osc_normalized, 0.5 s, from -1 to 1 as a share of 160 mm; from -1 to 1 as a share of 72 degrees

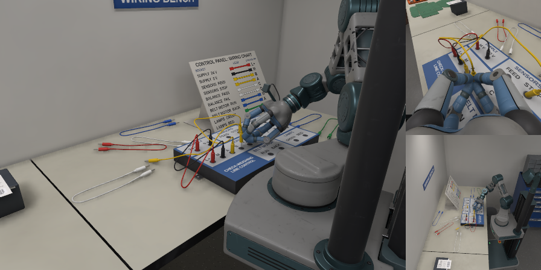R 317 -224 907, 54 62 -57, 20 -75 -63, 3, tips 0 -12 155, 15 0 156, 0 9 154, -9 0 154. Base. Camera -93 601 1317, 53 -75 -41, -82 -58 0

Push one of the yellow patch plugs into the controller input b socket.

[-0.002, 0.003, -0.053, 0.003, 0.002, -0.003, 1.00, 0.000, 0.037, -0.023, -0.051, 0.000, -0.038, 0.000, -0.051, -0.039, 0.051, 0.000, -0.039, 0.000, 0.000, 0.000]
